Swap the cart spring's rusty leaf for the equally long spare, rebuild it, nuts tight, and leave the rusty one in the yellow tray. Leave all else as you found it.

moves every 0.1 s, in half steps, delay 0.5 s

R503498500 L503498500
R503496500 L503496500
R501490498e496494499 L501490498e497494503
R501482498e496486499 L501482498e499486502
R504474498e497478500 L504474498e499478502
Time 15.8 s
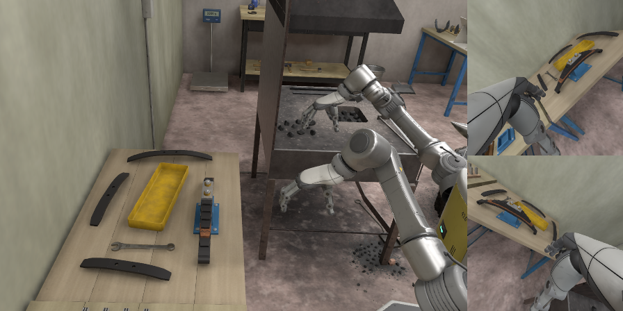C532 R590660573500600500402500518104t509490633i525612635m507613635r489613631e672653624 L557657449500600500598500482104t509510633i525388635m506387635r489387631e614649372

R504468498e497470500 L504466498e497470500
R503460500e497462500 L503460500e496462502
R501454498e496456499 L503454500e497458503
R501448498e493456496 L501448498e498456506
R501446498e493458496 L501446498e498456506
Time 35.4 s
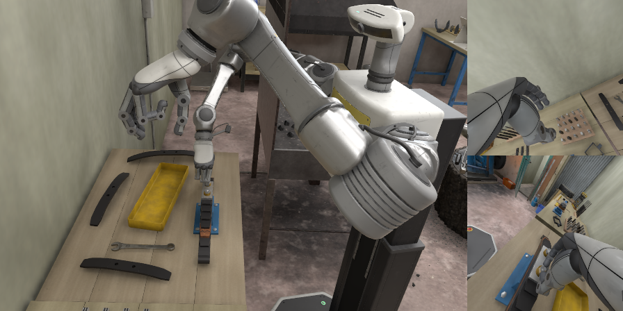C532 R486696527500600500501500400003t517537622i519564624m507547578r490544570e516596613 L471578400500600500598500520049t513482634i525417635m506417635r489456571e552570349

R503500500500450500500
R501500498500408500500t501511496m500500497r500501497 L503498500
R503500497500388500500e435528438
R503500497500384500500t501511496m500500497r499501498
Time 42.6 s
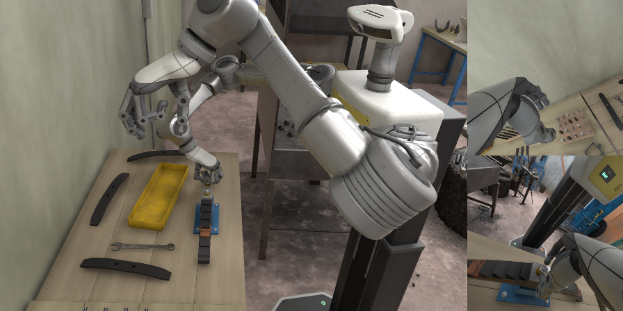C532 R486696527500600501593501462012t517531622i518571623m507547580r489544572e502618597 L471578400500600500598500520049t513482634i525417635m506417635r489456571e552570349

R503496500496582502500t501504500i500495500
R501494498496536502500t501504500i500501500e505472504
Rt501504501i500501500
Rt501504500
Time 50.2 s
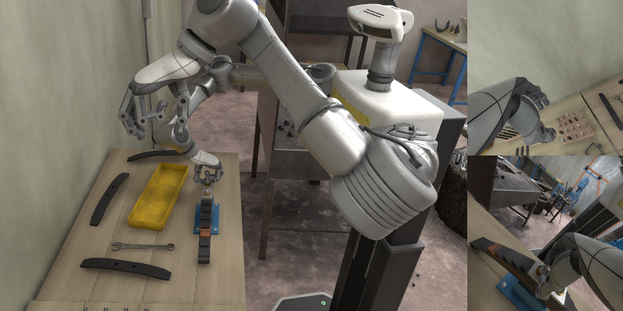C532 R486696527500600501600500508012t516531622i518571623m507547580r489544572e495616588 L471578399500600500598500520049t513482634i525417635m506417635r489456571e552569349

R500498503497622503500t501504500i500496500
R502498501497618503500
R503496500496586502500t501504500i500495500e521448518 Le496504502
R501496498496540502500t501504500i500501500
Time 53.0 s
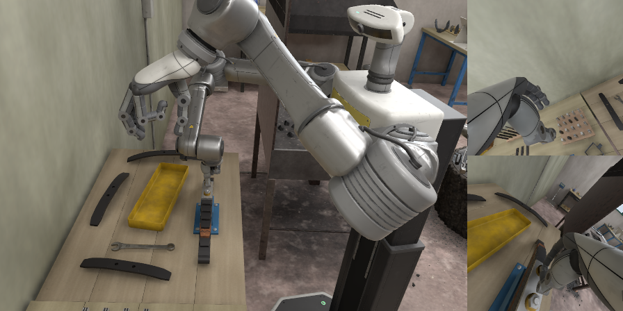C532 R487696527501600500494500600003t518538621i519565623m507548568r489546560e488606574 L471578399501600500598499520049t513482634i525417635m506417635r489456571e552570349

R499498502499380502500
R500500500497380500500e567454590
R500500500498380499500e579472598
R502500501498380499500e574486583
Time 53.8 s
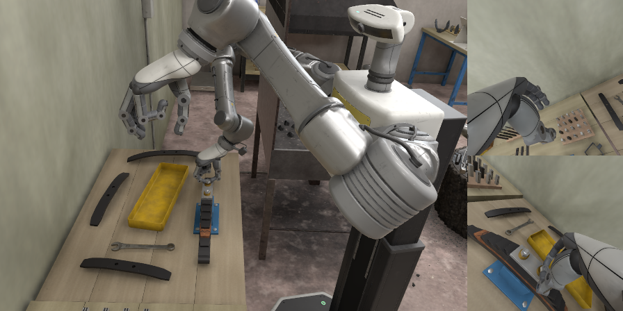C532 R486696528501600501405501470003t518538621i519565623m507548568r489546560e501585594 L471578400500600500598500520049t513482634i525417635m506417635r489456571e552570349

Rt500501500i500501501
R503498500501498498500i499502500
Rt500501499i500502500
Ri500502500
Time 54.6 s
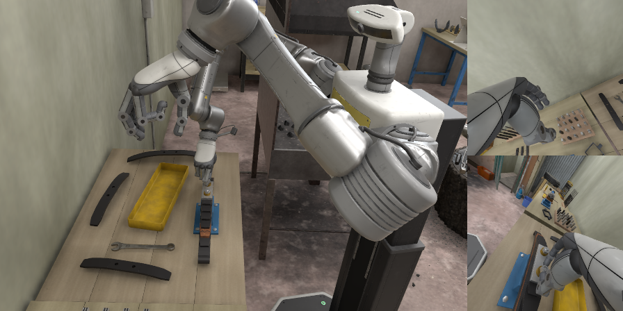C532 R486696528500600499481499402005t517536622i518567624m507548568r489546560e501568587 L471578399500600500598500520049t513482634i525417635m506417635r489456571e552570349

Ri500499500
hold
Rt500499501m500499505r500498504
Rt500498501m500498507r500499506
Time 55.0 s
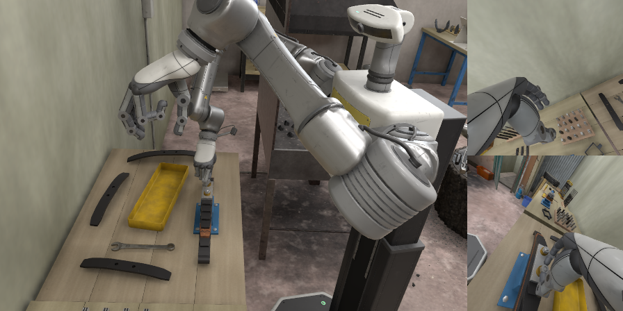C532 R486696528500600500480500402009t517535621i518570624m507548568r489546560e501568586 L471578399500600500598500520049t513482634i525417635m506417635r489456571e552570349

Rt499497501i499501500m500499509r500499506
R503498500500504500500m499500507r500499506
R501498498500534500500m499501505r500499505
R504500498498570499500r500499504
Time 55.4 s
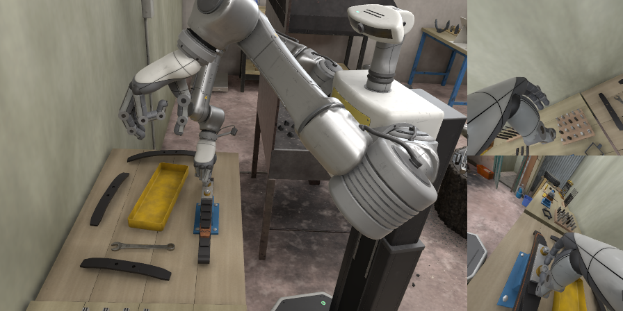C532 R486696528500600500481500402009t517534621i518570624m507548568r489546560e501568586 L471578400500600500598500520049t513482634i525417635m506417635r489456571e552570349

R509500502500592500500m500500502e567606627
R508498509500604500500i500499500e553612594
R502496507500614503500e508590531
R500496500500620503500
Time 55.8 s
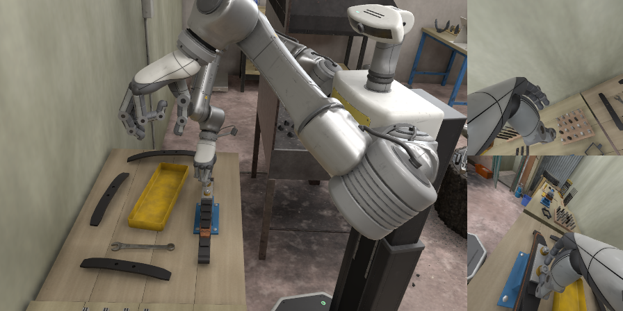C532 R486696527500600500477500403011t517532622i518571624m507547578r489544568e501568587 L471578399500600500598500520049t513482634i525417635m506417635r489456571e552570349

R500496494500620503500r500500501e438570443
R502498494502622504500
R504498495503620503500
R505498497502620501500
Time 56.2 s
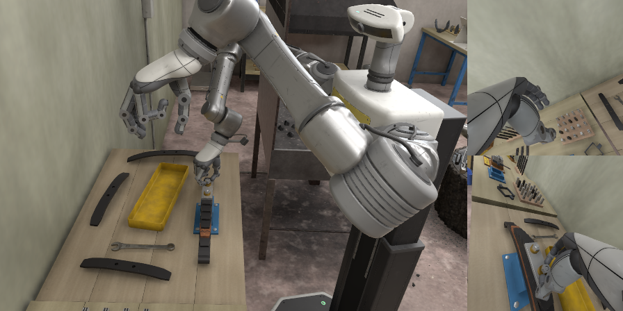C532 R487697528502600501419502441012t516531622i518571624m507546580r489544571e512586607 L471577400500600500598500520049t513482634i525417635m506417635r489456571e552570349

R507500498503622500500e447548411
R505500497503622500500e447498403
R502498494503620500500e456468408
R500496494503622500500e472472438
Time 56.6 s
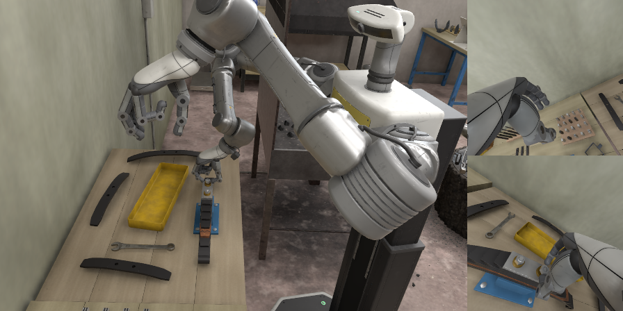C532 R486696528501600499403501525012t516531622i518571624m507546580r489544572e502601599 L470578399501600500598499520049t513482634i525417635m506417635r489456571e552570349

R500498497503622500500
R500498500501620498500e503526505
R502500501498620499500
R499500502500620500500
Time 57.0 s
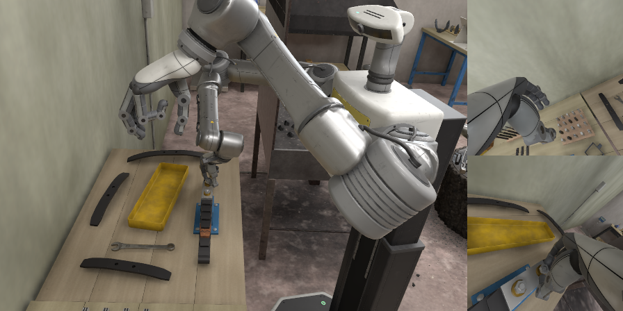C532 R487696528500600499460501591012t516531622i518571624m507546580r489544572e491610582 L471578400500600500598500520049t513482634i525417635m506417635r489456571e552570349

R499500502500622500500
R497500500499622502500
R500500500499622502500
R500498503497622500500
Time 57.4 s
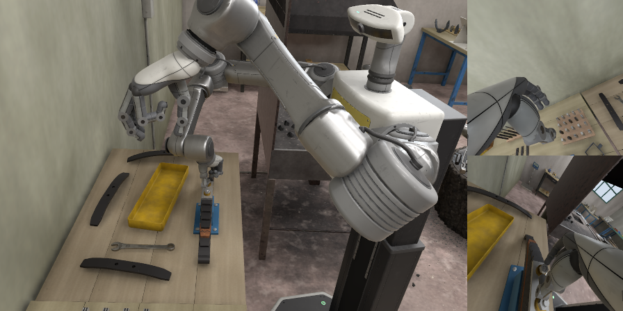C532 R487696527500600500546500589012t516531622i518571624m507546580r489544572e489609575 L471578399500600500598500520049t513482634i525417635m506417635r489456571e552570349

R499498504497620500500
R500498503497620500500
R499500502499622502500
R500500503499622502500
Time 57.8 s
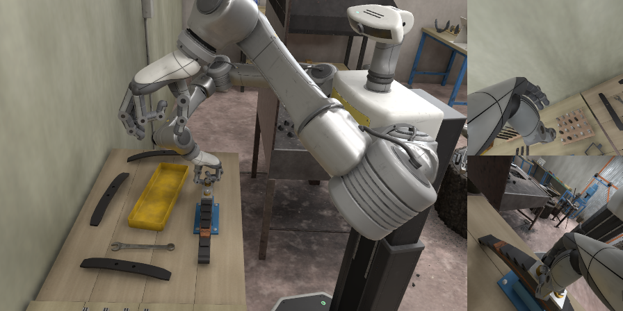C532 R486696527500600501598500519012t516531622i518571624m507546580r489544572e494615586 L471578399500600500598500520049t513482634i525417635m506417635r489456571e552570349

R502498501497622503500t500502500i500497500
R503498503497620503500t501505500i501495500
R502496501496606502500i501495500e536444532
R501496498496564502500t501505500
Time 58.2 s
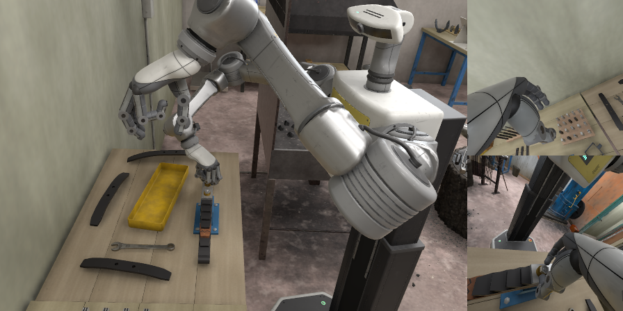C532 R486696527500600501576500435012t516531622i518571624m507546580r489544572e506616603 L471578400500600500598500520049t513482634i525417635m506417635r489456571e552570349

Rt501505500i500500499
hold
R503498500500492500500t500503499i500495498r500500499
R503498497500456500500t500507497i501491497m500500497r500500497
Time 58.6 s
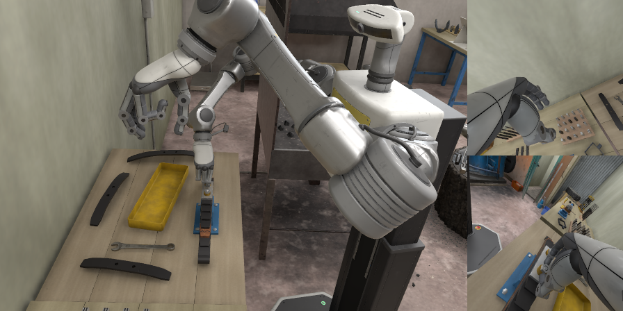C532 R486697528500600502499502400008t517534622i518568624m507546580r489544572e521610617 L471578400500600500598500520049t513482634i525417635m506417635r489456571e552570349

R501498496500422500500t501510496i502486495
R501498496500400500500t500510496m500500496r500500497
R503498497500388500500t501511496m500500497r500500497e435532443
R503498497500382500500t501511496m500500497r500500497
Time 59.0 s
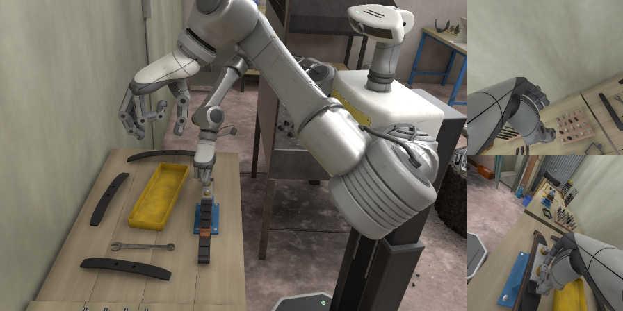C532 R486696528500600500481500402004t517537622i519568624m507547580r489544572e523604619 L470578400501600500598499520049t513482634i525417635m506417635r489456571e552570349

R504498495500378500500t501511496m500500497r500500497
R504498498503380500500t501511497m500500497r500501497
R504498498504380501500t501511497m500500497r500501497
R504498498503378503500t501511496m500500497r500501497
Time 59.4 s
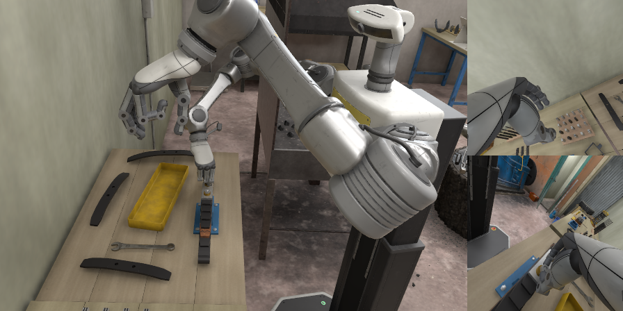C532 R486696527500600500540500408002t518537622i518565623m507547576r489544568e518612615 L471578400500600500598500520049t513482634i525417635m506417635r489456571e552570349

R504498498503378503500t501511496m500500497r500501497
R504498501504380501500t501511496m500501497e452476418
R504498501504380501500t501511496r500501498
R504498501503378503500t501511496m500501499r500501499
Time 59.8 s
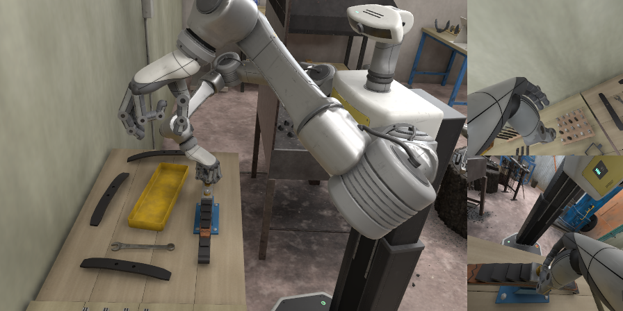C532 R486696527500600499596499473002t518537622i519565623m507547572r489544564e503616600 L470578400500600500598500520049t513482634i525417635m506417635r489456571e552570349

R503498503500378503500t501511496m500501499
R503498503500378503500t501511496
R502498501500378503500t501511496
R502498501500380503500t501511497
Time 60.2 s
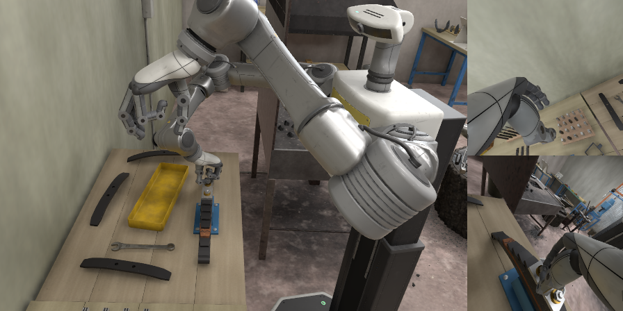C532 R487696527501600499581500559003t517537622i519565623m507547569r489546561e493614583 L471578400500600500598500520049t513482634i525417635m506417635r489456571e552569349

R502498501500380503500t501511497e502448501
R500498503500378503500t501511497
R499498502500378503500t501511496
R500498500499380502500t501511496
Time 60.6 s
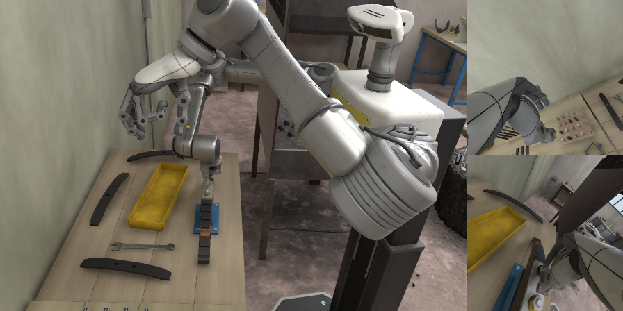C532 R487696527501600499504501600003t518537622i519565623m507548568r489546560e488607575 L471578399500600500598500520049t513482634i525417635m506417635r489456571e552569349

R500496500499380502500t501511496e549448580
R500498500500380500500t501511497
R502498501498378499500t501511497e579464601
R502498501498380499500t501511497e585482603
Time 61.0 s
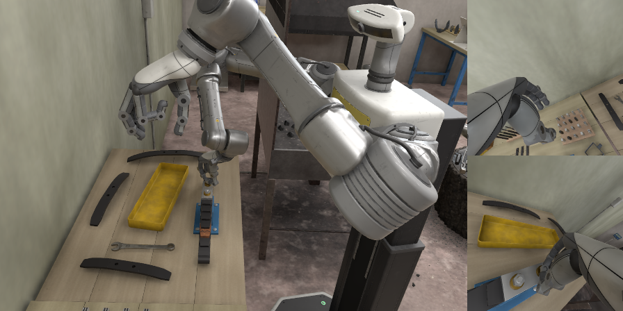C532 R487696528501600500425500566003t517537622i519565623m507548568r489546560e489597576 L471578399500600500598500520049t513482634i525417635m506417635r489456571e552569349

R503500500498380499500t501511496e556476560
R504500498497384497500t501511496e502446483
R500498494494392500500t500510496
R497496495494412500500t500509497i502487494
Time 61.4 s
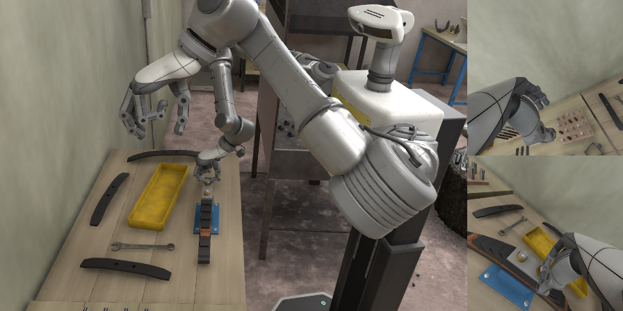C532 R486696528500600501402501482003t517537622i519565623m507548568r489546560e498586591 L471578400500600500598500520049t513482634i525417635m506417635r489456571e552570349

R500496497501452498500t500510497i502489495
Rt501511497
Rt501512496
Rt501512496
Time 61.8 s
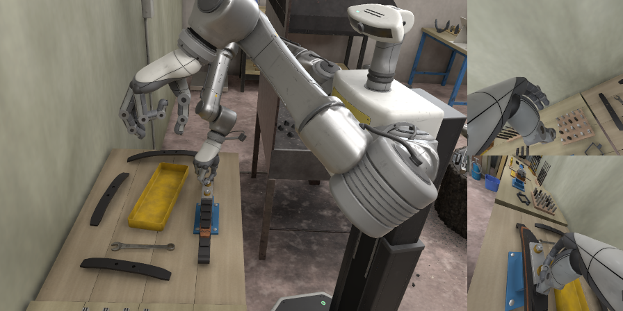C532 R486696528500600501452501412003t518538622i518566624m507548568r489546560e509578602 L471578400500600500598500520049t513482634i525417635m506417635r489456571e552570349

R502498501t501512496
Rt501511496
Rt500511496
R503494500t500511496
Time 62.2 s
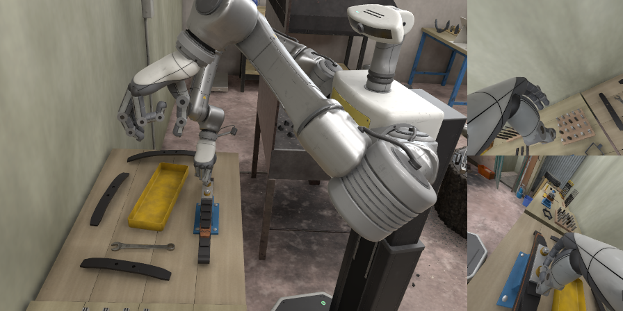C532 R486696528500600500481500402004t517537622i519564623m507548568r489546560e501567586 L470578399501600500598499520049t513482634i525417635m506417635r489456571e552569349

R503492500t501511496
R503490500t500511496
R503488500t500511496
Rt500511496i502488494
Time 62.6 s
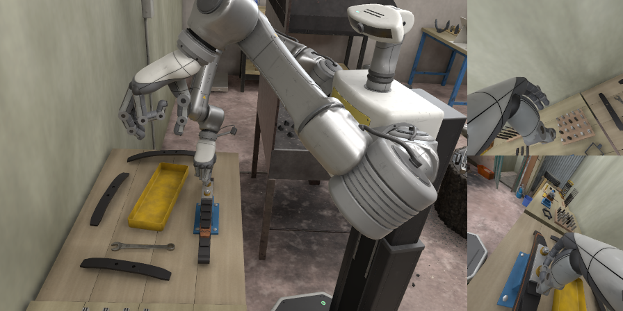C532 R486696528500600500481500402003t517537622i519565623m507548568r489546560e501567585 L471578399500600500598500520049t513482634i525417635m506417635r489456571e552569349

Rt500511496
Rt501511496
Rt501511496
Rt501511495
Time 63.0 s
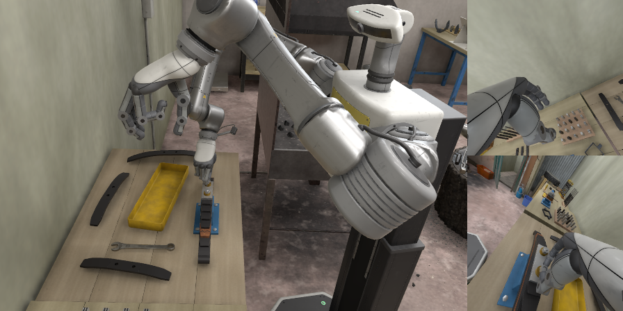C532 R486695528500600500481500402003t517537623i518565624m507548568r489546560e501567585 L470578400501600500598499520049t513482634i525417635m506417635r489456571e552569349

Rt501511495
R501494498t500507497i501492496
R501500498t500501500i500499500
R503502500t500499500i500501500
hold
R501500498500514500500t500499500i500501500
R503502497497548500500i500501500
R506502500498576499500t499497500i499504500e562590626
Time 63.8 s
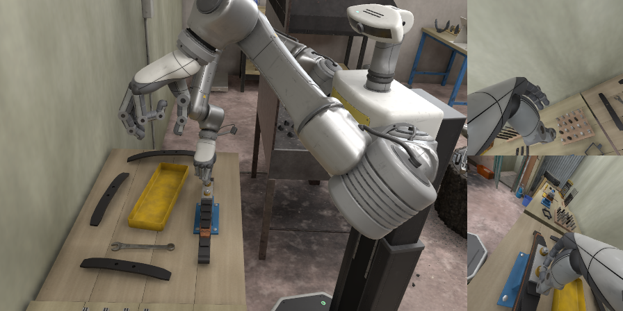C532 R486695528500600500480500402004t517537623i518565624m507548568r489546560e501566585 L471578400500600500598500520049t513482634i525417635m506417635r489456571e552569349

R508500507501594498500t499496499i499505500m500499505r500498504e565608618
R506498508502606501500t500496498i500503499m500498508r500497507e537602570
R500494503502616504500t500498499m500499509r500497507e494586513
R500496497499620504500t500501500m500500507r500499506e455574466
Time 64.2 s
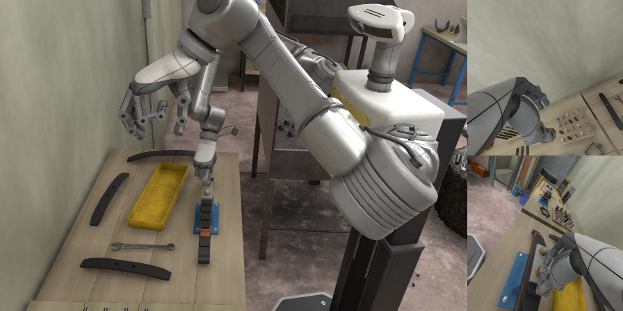C532 R486696527500600500472500404008t517534623i518567624m507548568r489546560e501568586 L471578399500600500598500520049t513482634i525417635m506417635r489456571e552569349

R502498494500622503500m500500505r500500504
R504498495503620503500m500500503r500500503
R505500497503620503500r500500502
R506500500503620503500i500499500e443568413
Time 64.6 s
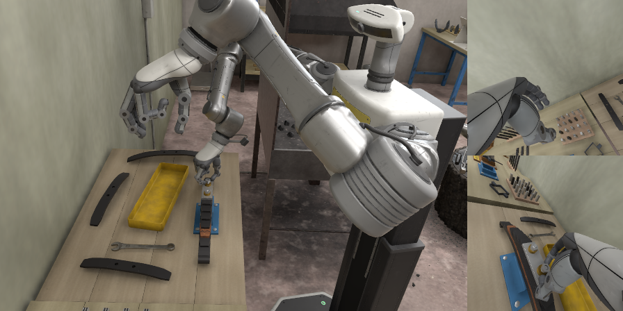C532 R487696529502600501416502446013t516529622i518571624m507547573r489544565e512587608 L471577400500600500598500520049t513482634i525417635m506417635r489456571e552570349

R507500498503622500500e447532406
R507498495503622500500e448484401
R502498494503620500500e459464419
R500498497503622500500e478484452
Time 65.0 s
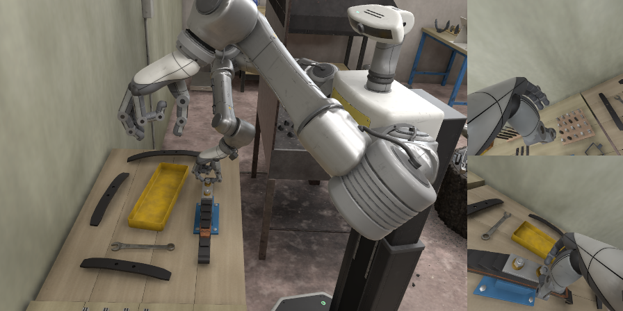C532 R486696528501600499405501532012t516531623i518571624m507547579r489543570e501602598 L470578399501600500598499520049t513482634i525417635m506417635r489456571e552570349

R498498499501620498500
R500498500500620497500
R502500501498622499500e515534529
R500500500500622500500
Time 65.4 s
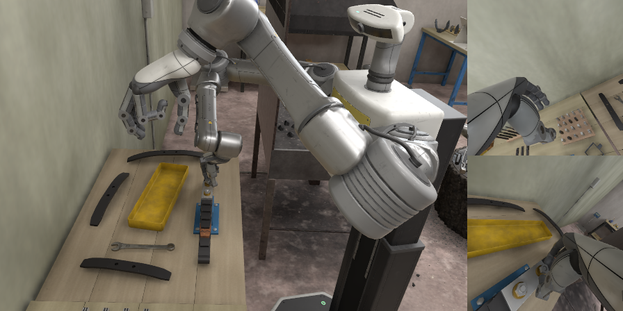C532 R487696528500600499466501594012t516531623i518570624m507547580r489543571e491609580 L471578400500600500598500520049t513482634i525417635m506417635r489456571e552569349

R500500500500622500500
R500500500497620500500
R499500502497620500500
R499500504498622499500
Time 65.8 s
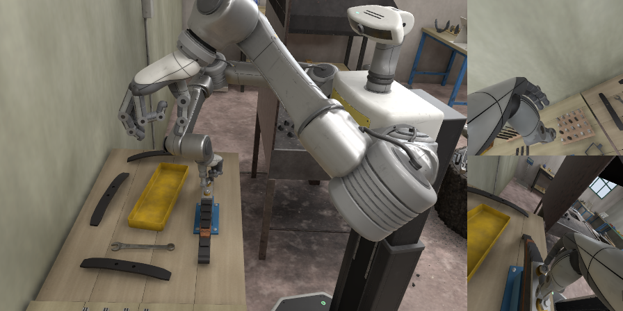C532 R487696527500600500552500585012t516531623i518570624m507547580r489543571e489610576 L471578399500600500598500520049t513482634i525417635m506417635r489456571e552570349

R499500504500622500500
R500500503499622502500
R502498501497624503500
R502498504496622502500
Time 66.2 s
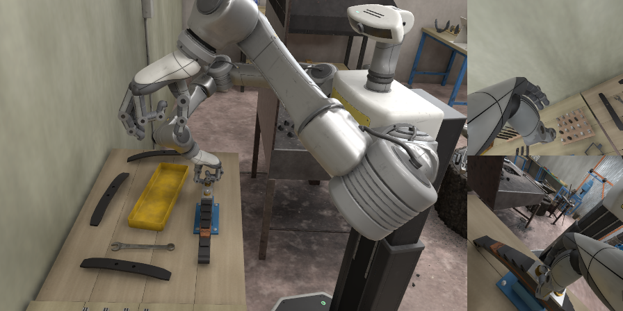C532 R486696526500600500599500513012t516531623i518570624m507547580r489543571e495615587 L471578399500600500598500520049t513482634i525417635m506417635r489456571e552569349

R502498504497620500500t501504500i500497500
R503498503499618502500t501506500i500495500
R503498500497596503500e527448524
R503496497496548502500t501506500i500500499e506462505 Le496502502
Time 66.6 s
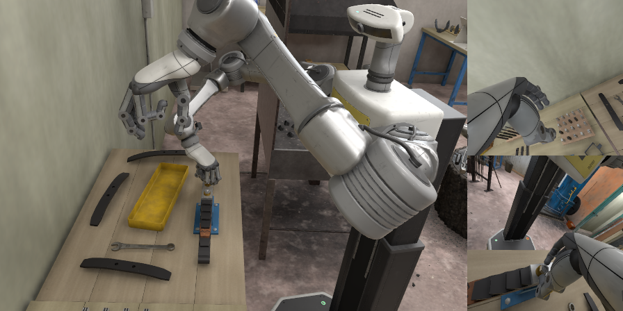C532 R486696527500600501572501430012t516531623i518570624m507547580r489543571e507616604 L471578400500600500598500520049t513482634i525417635m506417635r489456571e552569349

R501498498497514500500t500501499i500499499
Rt501505498i501495498m500500499r500500499
R501500498500482500500t501509496i502490497m500500497r500500497
R503498497500444500500t501512496i502488496m500500496
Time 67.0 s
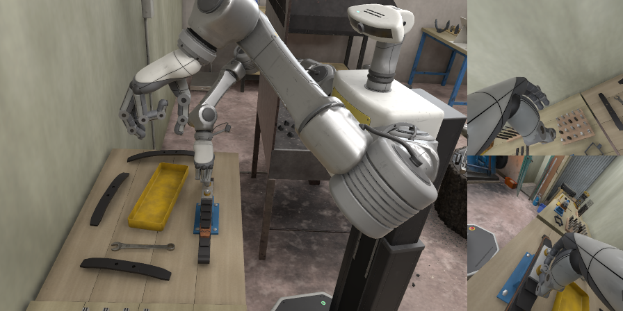C532 R486696528500600502493502400007t517535623i518568624m507547580r489543571e522609618 L471578400500600500598500520049t513482634i525417635m506417635r489456571e552570349

R503498497500414500500t501512496r500500497
R503498497500396500500t501512496m500500497r500500497
R504498495500384500500t501511496i502489495m500500497r500500497
R504498495500380500500t501511496m500500497r500501497e423522424
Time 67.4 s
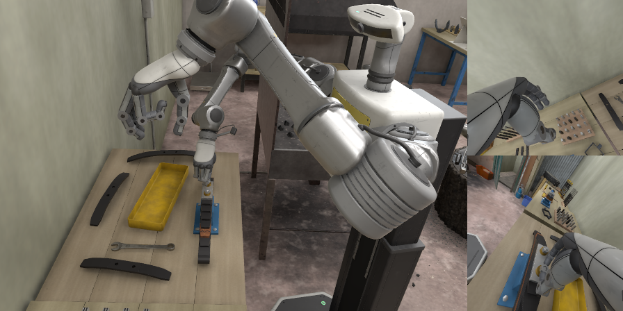C532 R486696528500600500482500402004t517536622i518567623m507547579r489543571e523604619 L470578400501600500598499520049t513482634i525417635m506417635r489456571e552570349

R505498497502378501500t501511496m500500497r500501497
R505498497502380501500t501511496m500500497r500501497
R504498498503378500500t501511496m500500497r500501497
R506498500504378501500t501512496m500500497
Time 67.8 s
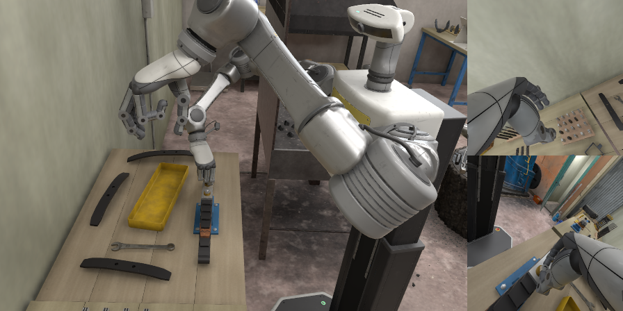C532 R486696527500600500546500411002t518538622i518565623m507547575r489543567e517612614 L470578400500600500598500520049t513482634i525417635m506417635r489456571e552570349

R506498500503378503500t501512496m500501498r500501498
R504498501503380503500t501512496m500501498r500501499
R504498501503380503500e464470434
R504498501503378503500
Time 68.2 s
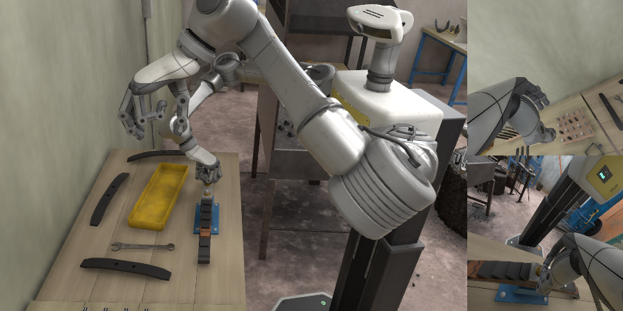C532 R486696527500600498598499480003t517537622i519565623m507547571r489544563e502616598 L470578400500600500598500520049t513482634i525417635m506417635r489456571e552570349

R503498503503378503500
R502498501502380504500
R500498503500380503500
R500498503500378503500
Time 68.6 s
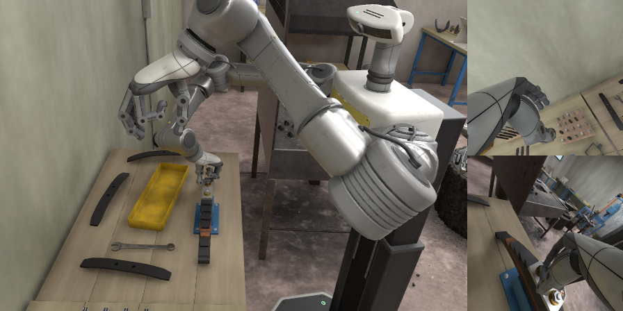C532 R487696527501600498577500564003t517537622i519565623m507548568r489546561e492614583 L471578399501600500598500520049t513482634i525417635m506417635r489456571e552570349

R500498503500378503500e505446510
R500498503500378500500
R499498502500380500500
R499498502500382500500
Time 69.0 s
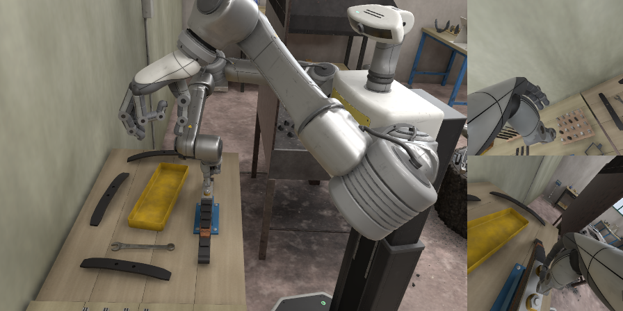C532 R487696527501600500498500600003t518538622i519565623m507548568r489546561e488607574 L471578399500600500598499520049t513482634i525417635m506417635r489456571e552570349

R499496502499382502500
R500496500499380502500e566452589
R500498500498380499500e582474604
R502498501498382499500e582488595
